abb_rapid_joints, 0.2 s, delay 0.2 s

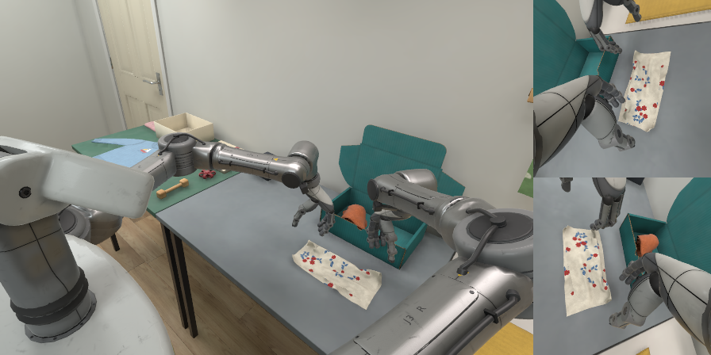R joints 101 43 -102 81 111 -53 2, 731 -123 123, -22 -26 -94, 61 72 -34, 72, tips 11 7 134, 25 94 135, 7 95 135, -11 95 131. L joints 81 44 -71 97 82 -74 27, 674 81 121, -25 23 -94, -70 63 34, 72, tips 11 -7 134, 25 -95 135, 6 -95 135, -12 -95 132. Torso joints 640. Base. Camera 52 -313 724, 63 58 -51, 68 -73 1
T_ROB_R: MoveAbsJ [100.9,43.1,-102.1,81.2,110.5,-53.1,2.2], vmax, fine, tool0;
T_ROB_R: g_MoveTo 71.8;
T_ROB_R: Set_thumb [11.4,6.7,134.1];
T_ROB_R: Set_index [24.5,94.5,135.1];
T_ROB_R: Set_middle [6.8,95.1,135.1];
T_ROB_R: Set_ring [-11.4,95.1,131.4];
T_ROB_L: MoveAbsJ [80.8,44.1,-70.7,97.0,81.6,-74.4,27.5], vmax, fine, tool0;
T_ROB_L: g_MoveTo 71.6;
T_ROB_L: Set_thumb [11.4,-6.8,134.1];
T_ROB_L: Set_index [25.1,-94.5,135.3];
T_ROB_L: Set_middle [6.1,-94.7,135.4];
T_ROB_L: Set_ring [-11.6,-95.1,131.5];
Set_torso [639.8];
Set_base [0.0,0.0,0.0];

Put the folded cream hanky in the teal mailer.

T_ROB_R: MoveAbsJ [92.4,44.4,-88.5,79.0,119.5,-55.3,-33.0], vmax, fine, tool0;
T_ROB_R: Set_thumb [11.4,6.4,134.0];
T_ROB_R: Set_index [25.2,94.7,135.2];
T_ROB_R: Set_middle [6.6,94.2,135.3];
T_ROB_R: Set_ring [-11.4,95.2,131.2];
T_ROB_L: MoveAbsJ [74.7,46.0,-64.5,102.9,88.6,-65.1,-0.5], vmax, fine, tool0;
T_ROB_L: g_MoveTo 71.4;
T_ROB_L: Set_thumb [11.6,-6.0,134.1];
T_ROB_L: Set_index [24.8,-94.8,135.6];
T_ROB_L: Set_ring [-11.6,-95.4,131.4];
Set_base [0.1,0.0,0.0];
